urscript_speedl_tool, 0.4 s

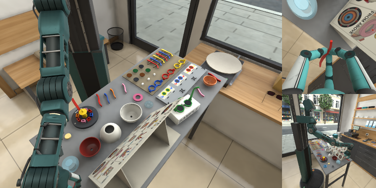R -233 659 126, 23 97 -2, 87 -21 -44, 6, tips 0 -14 152, 8 5 150, -9 5 150. Base. Camera 759, 1 75 66, 100 -1 0

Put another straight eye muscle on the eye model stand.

speedl(in_tool([-0.004, 0.005, 0.000, -0.03, -0.01, 0.07]), a=5)
rq_move(255)
set_thumb([0.000, 0.000, 0.000])
set_index([0.003, -0.002, 0.000])
set_middle([-0.003, 0.001, 0.001])
set_base([0.000, 0.000, 0.000])
